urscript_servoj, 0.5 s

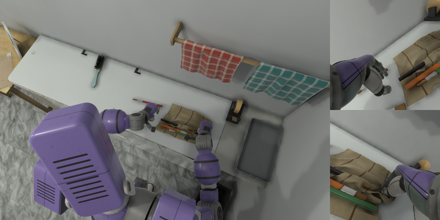R joints 26 26 -22 105 16 -65 31, 475 -161 811, 0 14 -99, 100 -1 0, 0, tips 15 46 124, 22 52 126, 4 45 123, -13 46 121. L joints 60 42 -73 116 14 -76 74, 452 103 859, 4 0 -100, -100 1 -4, 28, tips 15 -25 124, 21 -68 125, 4 -68 126, -13 -69 122. Torso joints 484. Base. Camera 144 -190 1965, 30 21 -93, 39 -92 -8
servoj([0.4561, 0.4502, -0.3860, 1.8336, 0.2733, -1.1269, 0.5480]) # right
rq_move(255) # right
set_thumb([0.015, 0.046, 0.124]) # right
set_index([0.022, 0.052, 0.126]) # right
set_middle([0.004, 0.045, 0.123]) # right
set_ring([-0.013, 0.046, 0.121]) # right
servoj([1.0550, 0.7314, -1.2800, 2.0306, 0.2357, -1.3268, 1.2841]) # left
rq_move(180) # left
set_thumb([0.015, -0.025, 0.124]) # left
set_index([0.021, -0.068, 0.125]) # left
set_middle([0.004, -0.068, 0.126]) # left
set_ring([-0.013, -0.069, 0.122]) # left
set_torso([0.484])
set_base([0.000, 0.000, 0.0000])

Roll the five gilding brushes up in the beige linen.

servoj([0.4541, 0.4489, -0.3887, 1.8224, 0.2737, -1.1215, 0.5458]) # right
set_thumb([0.017, 0.058, 0.119]) # right
set_index([0.021, 0.041, 0.122]) # right
set_middle([0.004, 0.045, 0.124]) # right
set_ring([-0.013, 0.047, 0.121]) # right
servoj([1.0603, 0.5709, -1.2959, 1.9039, 0.1999, -1.3556, 1.2864]) # left
rq_move(179) # left
set_thumb([0.015, -0.024, 0.124]) # left
set_base([0.000, 0.000, -0.0001])
